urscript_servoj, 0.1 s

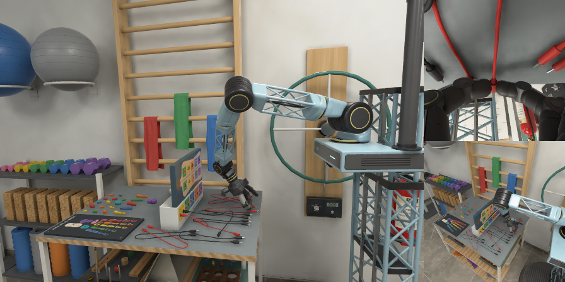R joints -15 73 -39 106 -140 -50 -130, 483 -183 822, -53 -3 -85, -11 -99 11, 5, tips 0 -16 157, 30 112 167, 0 12 160, -30 109 169. Torso joints 664. Camera 541 1211 1394, 10 -98 -15, -99 -10 -4
servoj([-0.2590, 1.2721, -0.6839, 1.8583, -2.4415, -0.8789, -2.2731])
rq_move(247)
set_thumb([0.000, -0.016, 0.157])
set_index([0.030, 0.112, 0.167])
set_middle([0.000, 0.012, 0.160])
set_ring([-0.030, 0.109, 0.169])
set_torso([0.664])

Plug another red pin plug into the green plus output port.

servoj([-0.2597, 1.2729, -0.6840, 1.8591, -2.4421, -0.8795, -2.2722])
rq_move(254)
set_thumb([0.000, -0.014, 0.157])
set_index([0.030, 0.108, 0.169])
set_middle([0.000, 0.009, 0.159])
set_ring([-0.030, 0.110, 0.169])
